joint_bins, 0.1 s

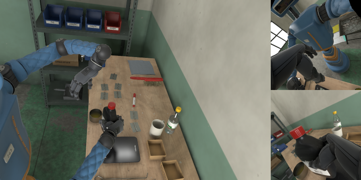R joints 64 4 -68 70 75 -31 51, 547 197 167, -30 82 -48, 94 33 -1, 51, tips 16 12 124, 27 80 124, 6 79 124, -15 79 121. L joints 106 47 -80 94 139 -107 -81, 391 228 349, 0 0 -100, 79 61 0, 75, tips 17 -1 123, 28 -92 125, 6 -93 124, -17 -92 122. Torso joints 418. Camera 441 -541 1028, 21 74 -64, 98 -13 17

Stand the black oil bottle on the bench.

129 118 122 118 104 136 156 94 128 128 128 128 128 128 128 128 128 128 128 128 129 135 127 133 129 127 127 200 128 128 128 128 128 128 128 128 128 128 128 128 130
